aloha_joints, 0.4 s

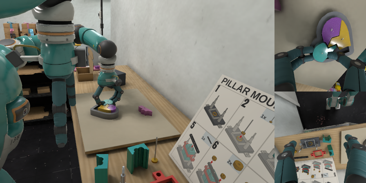R joints 26 123 34 120 134 -98 -39, 330 -290 230, 0 0 -100, 0 100 0, 126, tips 0 -75 146, 12 74 147, -12 74 147. L joints 117 65 -79 113 -80 84 -80, 463 131 45, 1 -1 -100, -89 -45 0, 30, tips 0 25 130, 12 -22 130, -12 -22 131. Torso joints 385. Base. Camera 375 -671 437, 24 89 -38, 97 -24 5
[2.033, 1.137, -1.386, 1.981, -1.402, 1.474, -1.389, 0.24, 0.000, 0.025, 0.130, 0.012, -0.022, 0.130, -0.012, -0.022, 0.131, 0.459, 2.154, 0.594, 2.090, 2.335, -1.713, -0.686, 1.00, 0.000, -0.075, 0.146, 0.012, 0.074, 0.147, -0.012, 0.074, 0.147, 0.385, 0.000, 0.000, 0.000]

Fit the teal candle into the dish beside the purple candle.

[2.033, 1.134, -1.387, 1.980, -1.404, 1.473, -1.387, 0.29, 0.000, 0.029, 0.130, 0.012, -0.026, 0.130, -0.012, -0.025, 0.131, 0.459, 2.154, 0.594, 2.090, 2.334, -1.713, -0.686, 1.00, 0.000, -0.075, 0.146, 0.012, 0.074, 0.147, -0.012, 0.074, 0.147, 0.385, 0.000, 0.000, 0.000]
